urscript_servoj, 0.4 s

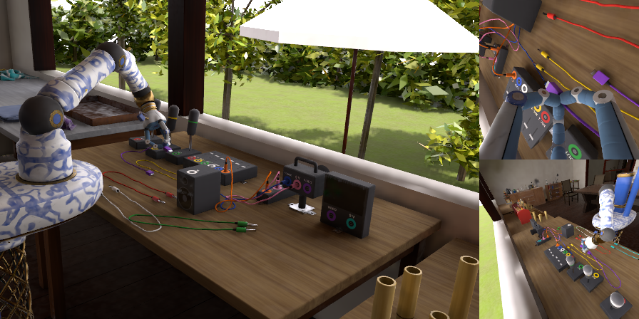R joints -23 60 16 65 -45 85 -39, 568 152 864, 0 -63 -78, 0 78 -63, 1, tips 0 -6 131, 9 4 133, -9 4 133. Torso joints 514. Base. Camera -425 -1255 1376, 67 68 -31, 72 -69 5
servoj([-0.4018, 1.0555, 0.2788, 1.1404, -0.7937, 1.4808, -0.6853])
rq_move(253)
set_thumb([0.000, -0.006, 0.131])
set_index([0.009, 0.004, 0.133])
set_middle([-0.009, 0.004, 0.133])
set_torso([0.514])
set_base([0.000, 0.000, 0.0000])

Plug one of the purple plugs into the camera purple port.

servoj([-0.2248, 0.7689, 0.2975, 1.5074, -0.8599, 1.2469, -0.8642])
rq_move(255)
set_thumb([0.000, -0.002, 0.129])
set_index([0.000, 0.000, 0.126])
set_middle([0.000, 0.000, 0.126])
set_base([0.000, 0.000, -0.0001])
